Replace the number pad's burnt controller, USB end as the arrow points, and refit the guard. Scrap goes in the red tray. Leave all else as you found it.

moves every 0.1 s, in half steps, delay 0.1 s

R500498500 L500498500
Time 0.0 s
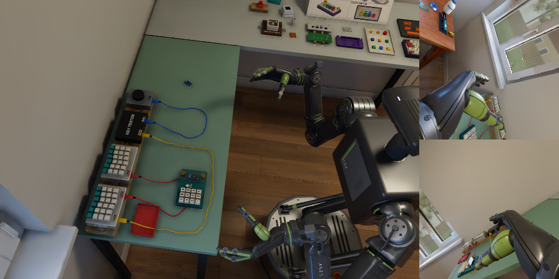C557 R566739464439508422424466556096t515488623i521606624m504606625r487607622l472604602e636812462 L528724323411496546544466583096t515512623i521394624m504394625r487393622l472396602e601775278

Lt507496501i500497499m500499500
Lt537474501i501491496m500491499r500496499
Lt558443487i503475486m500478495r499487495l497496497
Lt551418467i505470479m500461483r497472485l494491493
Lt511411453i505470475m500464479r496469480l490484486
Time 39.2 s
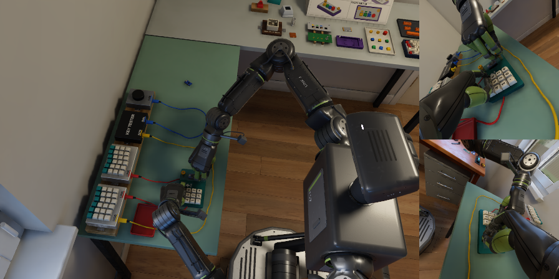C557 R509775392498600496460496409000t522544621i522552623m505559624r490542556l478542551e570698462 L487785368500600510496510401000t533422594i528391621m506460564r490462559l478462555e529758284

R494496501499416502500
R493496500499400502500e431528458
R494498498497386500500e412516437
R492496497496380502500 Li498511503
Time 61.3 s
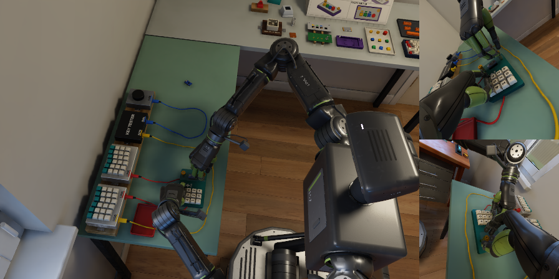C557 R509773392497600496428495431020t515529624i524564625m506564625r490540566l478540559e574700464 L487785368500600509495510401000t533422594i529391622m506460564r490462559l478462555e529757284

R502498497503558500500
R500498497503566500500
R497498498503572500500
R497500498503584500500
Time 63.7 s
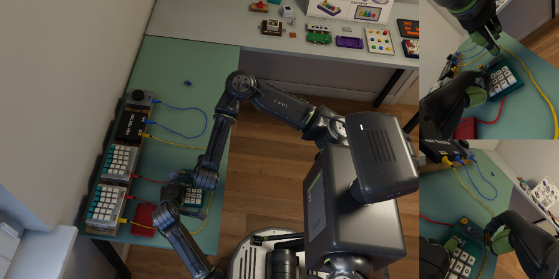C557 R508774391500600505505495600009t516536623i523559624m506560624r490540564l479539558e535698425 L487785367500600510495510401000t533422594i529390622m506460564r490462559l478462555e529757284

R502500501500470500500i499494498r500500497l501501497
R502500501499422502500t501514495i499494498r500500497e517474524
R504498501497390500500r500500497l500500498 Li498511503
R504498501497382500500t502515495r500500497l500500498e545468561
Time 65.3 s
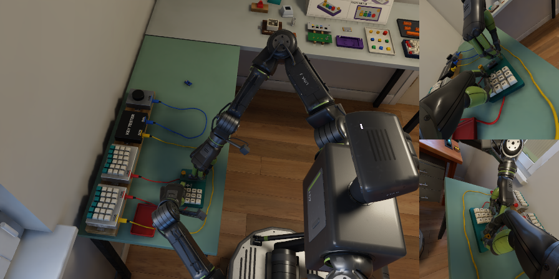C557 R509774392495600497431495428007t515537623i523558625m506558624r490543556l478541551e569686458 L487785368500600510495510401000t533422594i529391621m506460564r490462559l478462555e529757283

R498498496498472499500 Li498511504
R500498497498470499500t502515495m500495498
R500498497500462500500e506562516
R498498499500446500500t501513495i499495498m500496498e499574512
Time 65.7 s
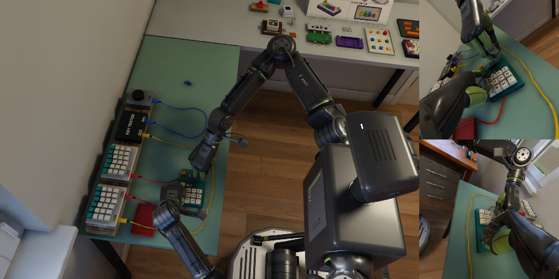C557 R509774392497600496447495415007t516536624i523557625m506558624r490543556l478541551e570693461 L487785368500600510495510401000t533422594i529391622m506460564r490462559l478462555e529757283

R498498499499432502500t501515495i499494498m500495498e486574502 Li498510503
R498498499499422502500
R498498499499406502500
R500500497499390502500m500494497
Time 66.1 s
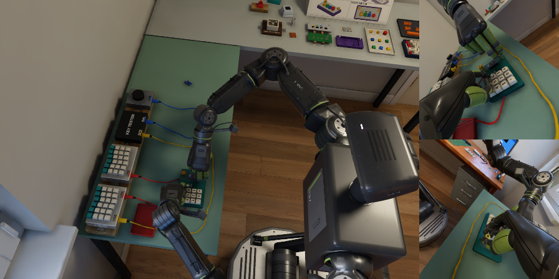C557 R508774392499600495497495400006t516537624i524558625m506558625r490543556l478541551e566707461 L487785368500600510495510401000t533422594i529391622m506460564r490462559l478462555e529757283

R500500497500384500500e408512429
R500500497500382500500 Li498509503
R500498497500380500500t500513496m500495498e420500413
R500500497500380500500e428490412
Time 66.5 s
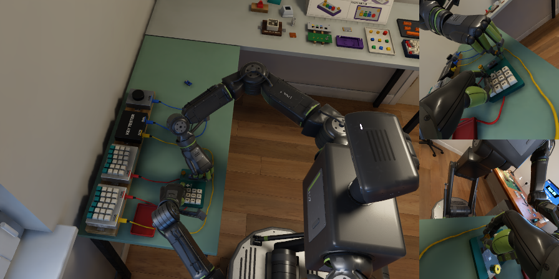C557 R508774392503600496574495433006t516536624i524557625m506558624r490543556l478541551e549711447 L487785368501600510495510401000t533422594i529390622m506460564r490462559l478462555e529757283

R500500497502380501500
R501498498502392501500t500512496i499495498m500496498e461488435
R501492498502436501500t500511496i499496498m500497498
R500488500502478501500t500509497i499497499m500497499 Li497510503
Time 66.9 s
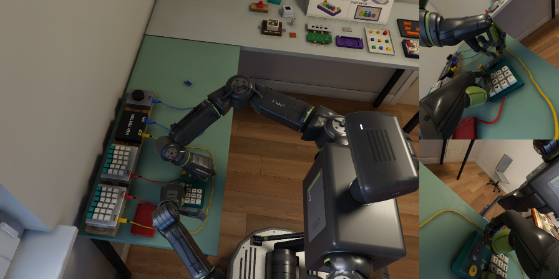C557 R508774392505600499600495507007t516536624i524557625m506558625r490543556l478541551e537709431 L487785367501600510495510401000t533422594i529390621m506460564r490462559l478462555e529757283

R502488501
R502490501t501511496i499494498m500495498
Rt500508497i499495498m500496498
Rt500507498
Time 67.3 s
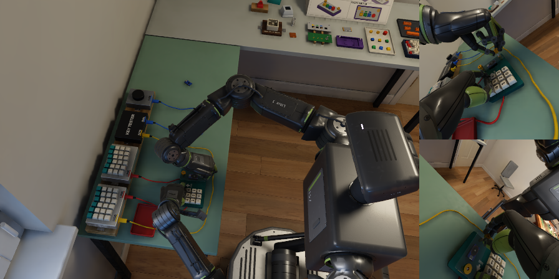C557 R508772392505600500599495511007t515537624i524558625m506559625r490543556l478541551e536707430 L487785367500600510495510401000t533422594i528390621m506460564r490462559l478462555e529757283

R500498500
Rt501509497m500495498
R499496502502504501500
R500488507502520501500 Li498511503
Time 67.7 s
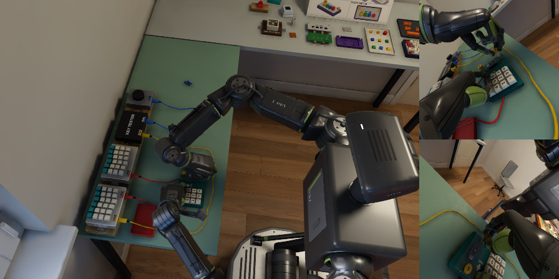C557 R508772392505600500599495510007t515536624i524557624m506559625r490543556l478541551e536707430 L487785367500600510495510401000t533422594i528390621m506460564r490462559l478462555e529757283

R498484513500540500500
R498488520500560500500e524498539
R498496523501574498500e531498547 L502506497e497498505
R497498525501578498500e539500552 L502476501i499511504
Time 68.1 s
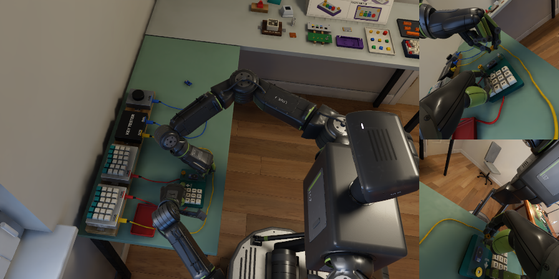C557 R507770395504600499597495476007t515537624i524557624m506559625r490543556l478541551e539707435 L487785367500600509495509401000t533422594i528390621m506460564r490462559l478462555e529756284

R497498525500578500500e547506558 L504450505492498501500
R498494523500580500500e550502558 L504454505
R501498523500580500500t502510497e557502558 L511482498i501496499
R501496523500578500500e559502555 L535494493i501492498
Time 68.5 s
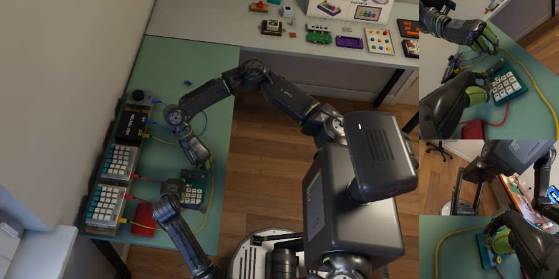C557 R506770401503600496566495425007t515537624i524557624m506559625r490543556l478541551e549707447 L488778369500600506496506400000t533422594i527400625m506460564r490462559l478462555e527754285

R499496522500578500500e566498552 L557498492i501492497
R499498522500578500500t501509497e565498547 L567506492i501494498
R498498523501578498500i498495498e570494543 L561516490
R498498523501578498500 L536526494
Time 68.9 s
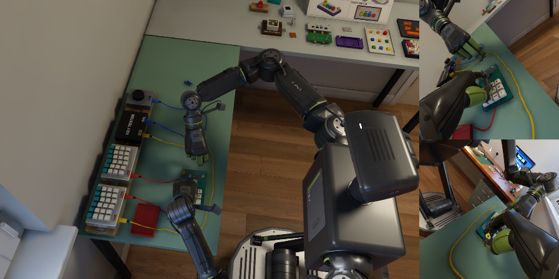C557 R506770406501600495513495401007t515537624i524558625m506559625r490543556l478541551e564706459 L499779367499600505496505400000t533422594i529391622m506460564r490462559l478462555e530758281

R499500522500578500500 L512534497
R499502519500578500500 L502534497
R498504516500574500500 L501530496
R499508512500560500500t501510496e536488511 L502524494i499501500
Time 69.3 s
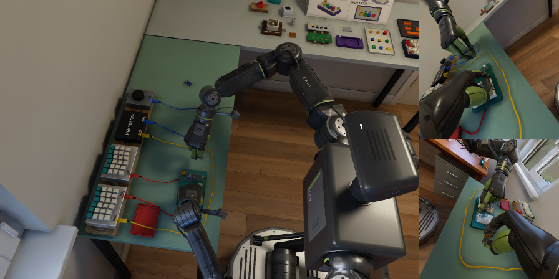C557 R505771411498600495456495410007t515537624i523558624m506559625r490543556l478541551e578706466 L502785367499600507496507400000t533422594i530388621m506460564r490462559l478462555e533762278

R499518512500544500500t501512496i499493498m500494497 L501522496
R497532510500524500500t501510497i499494499 Li499504501
R500544507t500508498i500495499m501495498 Li499505502
R500546503
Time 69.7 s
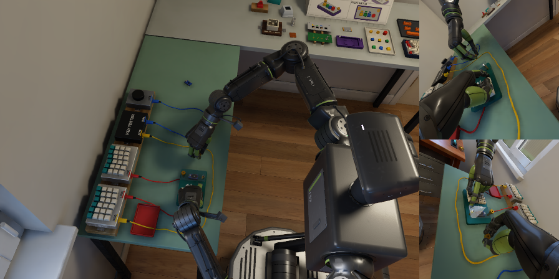C557 R505776414496600496433494426007t515536624i523558625m506559624r490543556l478541551e584705468 L502786366500600509496509401000t533422594i530386619m506460564r490462559l478462555e534763278

R502540501m500496499
R501522498t501509497i499496498 Li498505502
R501506498t501506498i499497499m500497499 L503516500i498506502
Rt500502500i500499500m500499500 Li498506503
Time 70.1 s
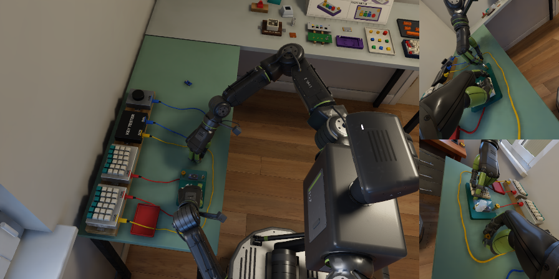C557 R505783414496600496434494425007t515536624i524557625m506559625r490543556l478541551e582707467 L502786367500600510496510401000t533422594i530386619m506460564r490462559l478462555e535763277

Rt500498500i500501500m501501499
Rt500496500i500503500m500503499 Li498506503
Rt500493500i500506500m500505499 Li498508503
Rt500491500i500508500m500507500r500499502l500499501 Li498509503
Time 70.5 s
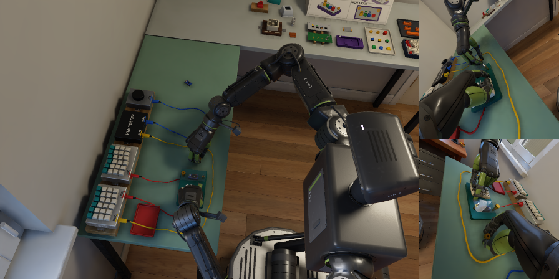C557 R505783414496600496434494425011t515535624i524560625m507562624r490543556l478541551e582707467 L502786367500600510496510401000t533422594i529387620m506460564r490462559l478462555e535763278

Rt500491501i500506500m500505501r500498506l500498505 Li498510504
Rt500491501i500503500m500502501r500498505l500499504
Rt500493501r500497505l501499506 Li498510504
Rt500494501m500499500r500498503
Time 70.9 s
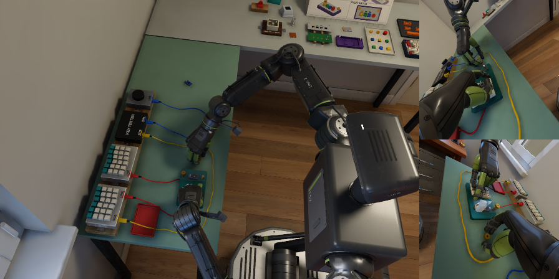C557 R505783414496600496434494425025t515527624i524567625m507567625r490541561l478540555e582707467 L502785367500599510496510401000t533422594i529388621m506460564r490462559l478462555e535763278

Rr500499503l501499504
Rl500500502 Li498510503
Rt500497501r500500502 Li498511503
R502494501r500501501l500500501
R500468500t500498501r500501501
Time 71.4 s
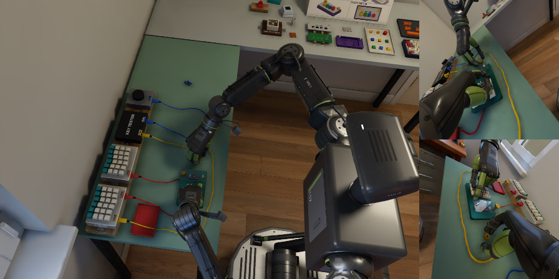C557 R505783414496600496434495425028t515524625i524567625m507566625r490539565l479539559e582707468 L502785367500599510496510401000t533422594i529389620m506460564r490462559l478462555e535763278

R498442496500502500500t500501500r500501501 Li498511504
R496436492500514500500t500508498i500498499m500497499r500501500l500500499 Li497511504
R494446488500528500500t500503499i500501500m500499500r500500501l501500500
R493468485501540498500t500508498i500498500m500497499r500500499l500500499 Li497512504
